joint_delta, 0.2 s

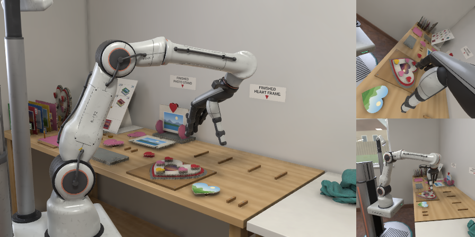R joints 3 16 84 -5 118 -154, 539 89 946, 0 1 -100, -33 94 1, 136, tips 22 -16 175, 29 143 179, 5 149 178, -18 150 172, -40 147 146. Torso joints 313. Base. Camera -134 -1130 1310, 41 89 -21, 91 -42 1

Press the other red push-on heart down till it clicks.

done
